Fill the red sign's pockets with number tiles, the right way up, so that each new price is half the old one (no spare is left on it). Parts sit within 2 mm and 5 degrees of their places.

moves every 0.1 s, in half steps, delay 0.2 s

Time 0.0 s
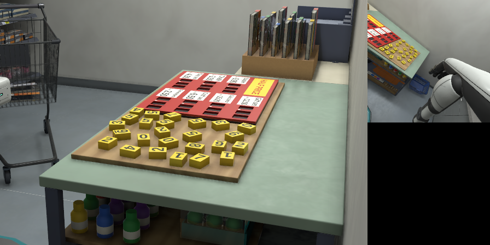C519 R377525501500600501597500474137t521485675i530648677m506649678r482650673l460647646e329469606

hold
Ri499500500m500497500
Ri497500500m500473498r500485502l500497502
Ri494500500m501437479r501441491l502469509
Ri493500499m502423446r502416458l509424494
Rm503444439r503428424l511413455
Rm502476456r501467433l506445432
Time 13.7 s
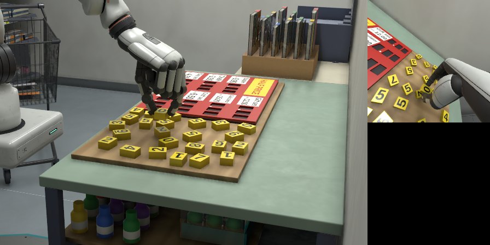C519 R490596549503600499595497470011t521544676i522589678m509563592r485560581l469558574e372496605

R527498538500520500500
R527500536500522500500
R527500536500522500500
R525502536500524500500
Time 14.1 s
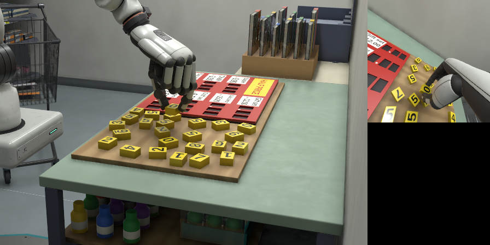C519 R496595557503600498589497455011t521544676i522589678m509563592r485560581l469558574e372496606

R527502536500526498500
R527502536500530498500
R528502534500534500500
R528502534500542500500
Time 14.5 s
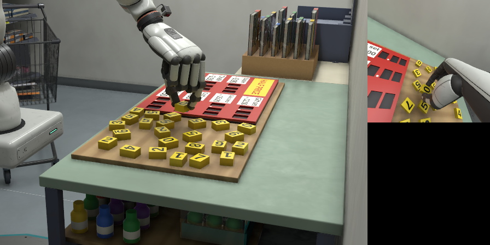C519 R502596565503600498580496440011t521544676i522589678m509563592r485560581l469558574e376497605

R527504536502552500500
R527506538502560500500
R527506536500564500500
R527506536500564502500
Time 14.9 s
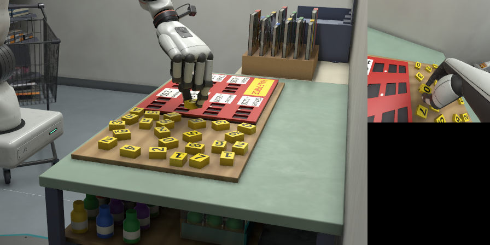C519 R508596572502600497561496421011t521544676i522589678m509563592r485560581l469558574e386498606

R527508536502564502500
R525510536502564502500
R524510532502556502500
R518508525502546502500
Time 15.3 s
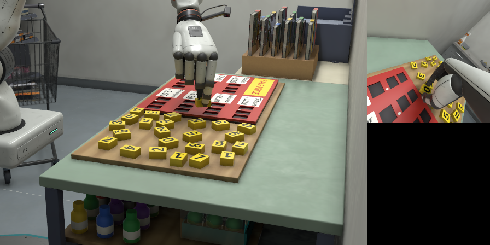C519 R515597580501600496512496401011t521544676i522589678m509563592r485560581l469558574e405505610

R511508517502532502500
R505508508502518500500
R502504502
Rt499505499
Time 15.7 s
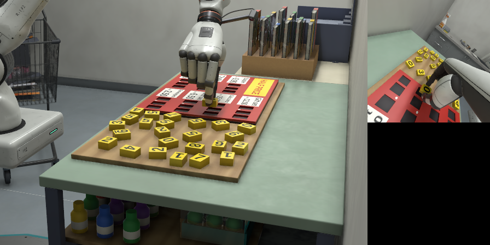C519 R519599586500600496477496403011t521544676i522589678m509563592r485560581l469558574e421515613

hold
hold
hold
hold
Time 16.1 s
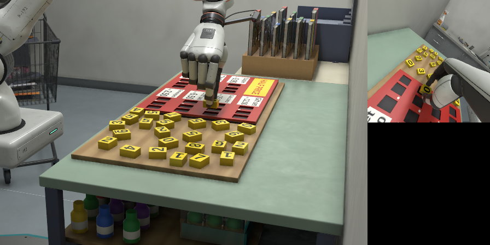C519 R520600587500600496474496403011t520544676i522589678m509563592r485560581l469558574e422516613

R496498498
R496498496500502500500
hold
hold
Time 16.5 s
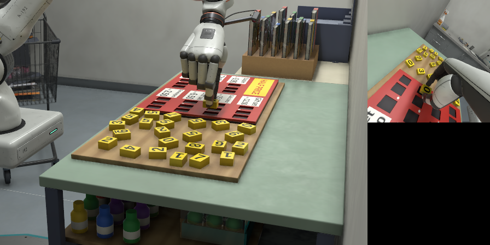C519 R519600587500600496474496403011t520544676i522589678m509563592r485560581l469558574e422516613

hold
R498504498500506500500
R500510496500510500500
R500514496500508500500
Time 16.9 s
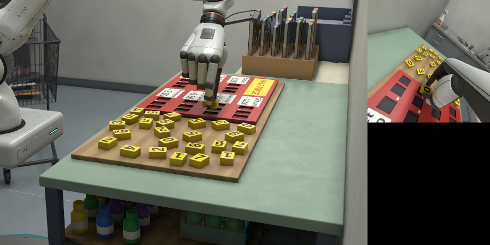C519 R519600586499600496473496404011t520544676i522589678m509563592r485560581l469558574e422516613

R498514498
R498510498
R498508498t501504499i500496499
R498506500t500501500i500499500
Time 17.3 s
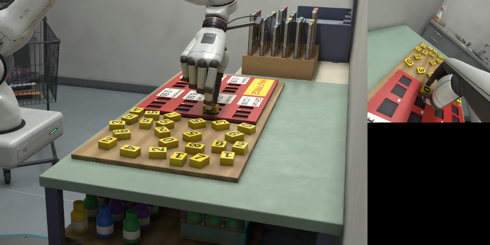C519 R520603586499600496468496405011t520544676i522589678m509563592r485560581l469558574e425518613

Rt500499500i500501500
Rt500499500i500501500
Rt500498500i500502500
Rt500497500i500503500
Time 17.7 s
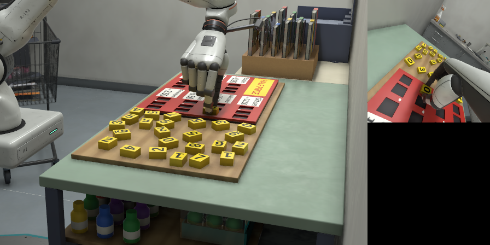C519 R520605586499600496468496405012t520543677i522590678m509563592r485560581l469558574e425518613

Rt500495500i500504500m500500502r500499502l500499502
Rt501496500m500501505l500500504
Ri499502500m500501506r500498509l500499505
Rt501498500i499501500m499501506l500499505
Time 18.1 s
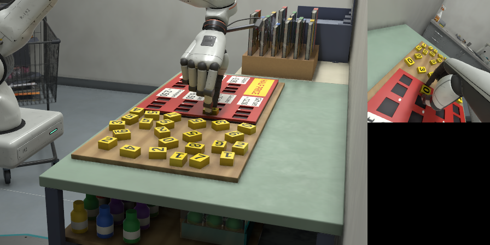C519 R520605586499600496468496405019t519539677i522594678m509563593r486559583l469558575e425518613

R496492498t501494500i499506500m499497507r500499506l500500504
R496486498m500498506r500500503l501500502
R498478498m500499505r500500503l501500502
R498472498m500500503
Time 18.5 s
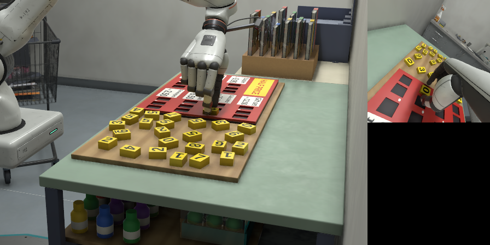C519 R520604586499600496468496405025t521535677i521599678m509562601r486557591l468557581e425518613

R499466484r500500502l501499502
R498466466
R499474438502498500500
R500484416500496500500l500499501
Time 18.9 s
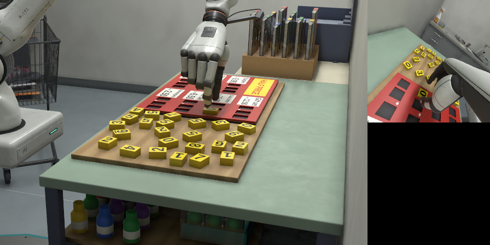C519 R520599585499600496468496405028t521532677i521602678m509561605r486557593l469557583e424517612

R501492400500496500500
R504496396500496500500
R502500394500496500500
R502504392498496500500l501500500
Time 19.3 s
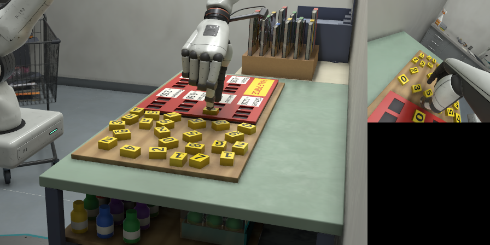C519 R521595566499600497471497404029t521532677i521602678m509561605r486557594l469555584e423516606

R502506394
R502510396498498498500
R503512406498496498500
R502512424
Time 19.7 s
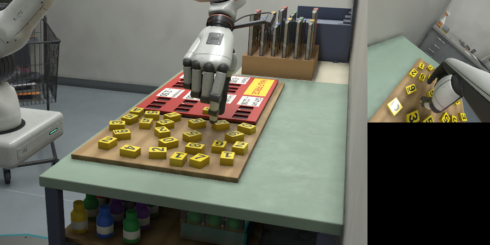C519 R521596545498600497473497404029t521532677i521602678m509561605r486557594l470555584e425518598

R500512448
R500514470
R501508488
hold
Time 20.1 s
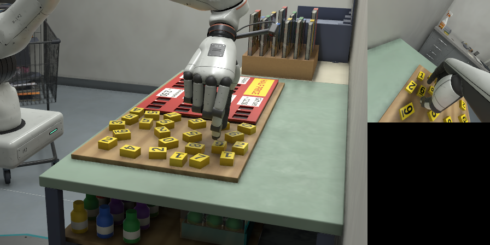C519 R522600528498600498475497403029t521532677i521602678m509561605r486557594l470555584e427522591

hold
hold
hold
hold
R498498502
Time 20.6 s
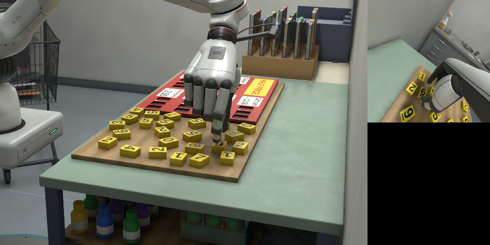C519 R522600527499600497475497403029t521532677i521602678m509561605r486557594l470555584e427522591

hold
hold
R498500502
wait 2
R498506500
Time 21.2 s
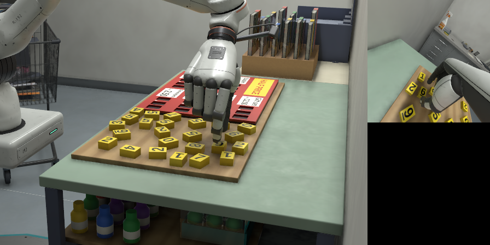C519 R522600527499600497475497403029t521532677i521602678m509561605r486557594l470555584e427522591

R498516500
R498522500
R498522500t500503500i500496500
R498518500i501495499m500501500r500500499
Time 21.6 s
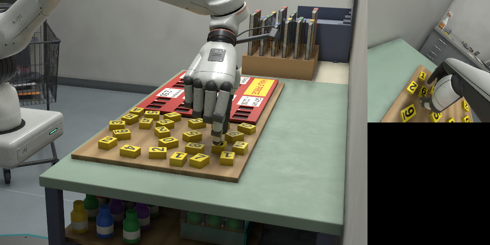C519 R522602527499600497475497403029t521532677i521602678m509561605r486557594l470555584e428522591

R498512500t500502500i500497500r500499500
R498506500t500504500i500494500r500499500
R498502500t500504500i499496500r500500501
R498500500t500504500i500494500r500501500
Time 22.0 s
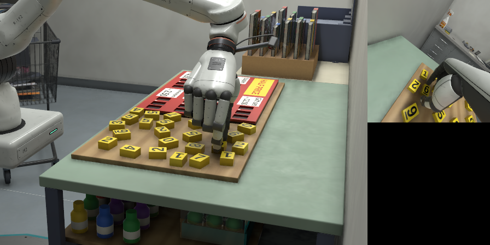C519 R522606527499600497475497403025t521534677i522598678m509562605r486557594l470555584e428523591

Rt500504500i500496500
Rt500502499i500496499r500500499
Rt501505499i501494498m500500496r500500496l500501497
Ri501494498l501501496
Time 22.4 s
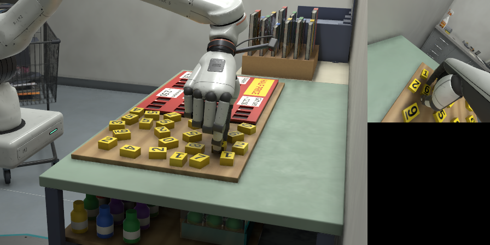C519 R522607527499600497475497403019t521538677i521594679m509562605r486557594l470555584e428523591

R498490500t501507499i501494499m500500495r500500496
R498480500t500507499m500500495r500500496l501501496
R498470500r500500496
R498464504500498500500m500500496r500501496l500501497
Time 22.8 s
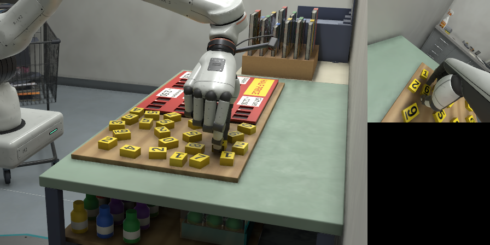C519 R522607527499600497475497403019t522538677i522593678m509562601r486557590l470556581e428523591

R503462516500490500500m500500496r500501496l500501497
R508464535500478500500
R515472563500462500500m500501496r499501497l500501497
R524480588500448500500
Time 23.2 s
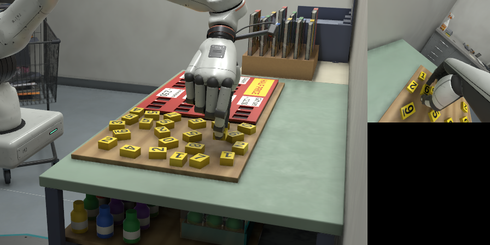C519 R523599529499600497480497402019t521538677i522593678m509562595r486558585l470558576e426521592

R531486602500438498500r499502498
R530492608500432498500
R530496610500432498500
R532498611502432498500
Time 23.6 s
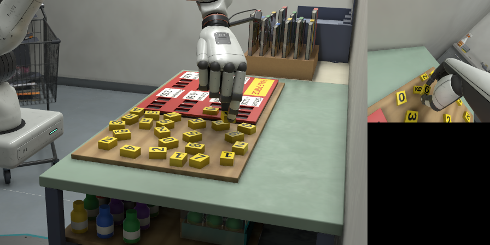C519 R529595548500600496520496402019t521538677i522593678m509563592r485559582l469559574e418513599

R532500611502432498500
R530502608502432498500
R532506611502432498500
R532508609502434498500
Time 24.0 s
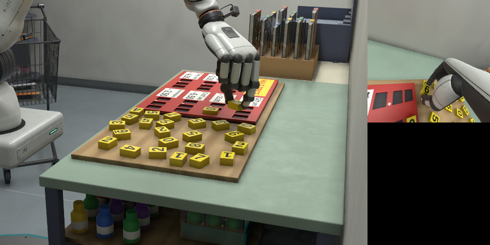C519 R536596572501600496566496425019t521538677i522593678m509563592r485560582l469559574e410507604

R527508594504442496500
R522508578504456496500
R514510551504472498500
R508512531504484498500
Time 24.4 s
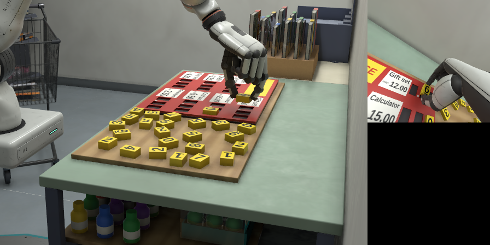C519 R543598594502600497592497462019t521538677i522593678m509563592r485560582l469559574e408506607

R503506512
R500502504502498498500
hold
hold
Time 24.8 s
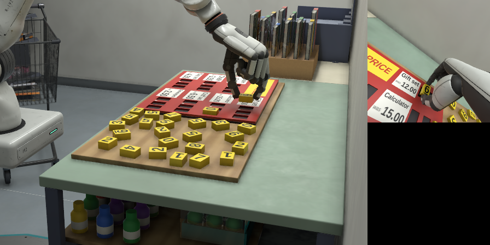C519 R545600601503600498596497472019t521538677i522593678m509563592r485560582l469559574e410507607

R498504496502502500500
R496510494
R496514496500502500500
R498514498t501506499
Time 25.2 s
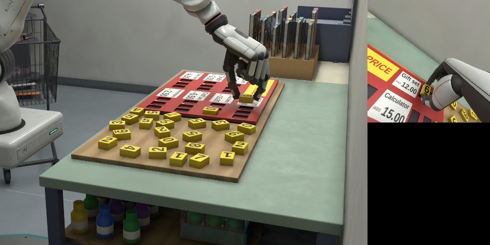C519 R545601600503600499596497471019t521538677i522593678m509563592r485560582l469559574e410507607

R498514500
R498510498t501505499i500495499
R498504498t500502500i500498500
Rt500499500i500501500
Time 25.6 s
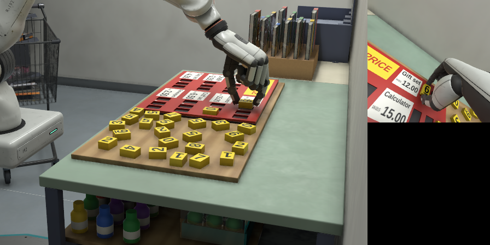C519 R545604600503600499595497470019t521538677i522593678m509563592r485560582l469559574e411508607

R498500500
Rt500498500i500502500
Rt500497500i500503500
Rt500494500i500506500m500499502r500499502l500499502
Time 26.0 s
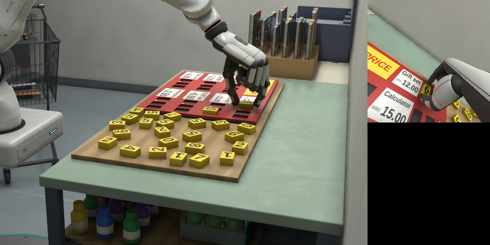C519 R545605600503600499596497471021t521537677i522595678m509563592r485560582l469559574e411508607

Rt500495500m500499507r500500505l501497504
Rt500498500i500503500m500500509r500499506l501497505
R496496498m499500509r500500505l501497505
Rm499499507r500501504l501498504
